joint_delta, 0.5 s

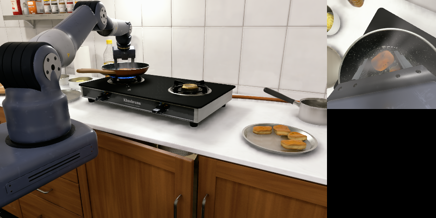R joints -25 76 17 10 66 154, 734 359 1008, 26 30 -92, 76 -65 0, 73. Torso joints 590. Base. Camera -238 -602 1242, 76 56 -33, 58 -81 -1

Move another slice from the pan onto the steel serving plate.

R500501502500497499473 B500500500
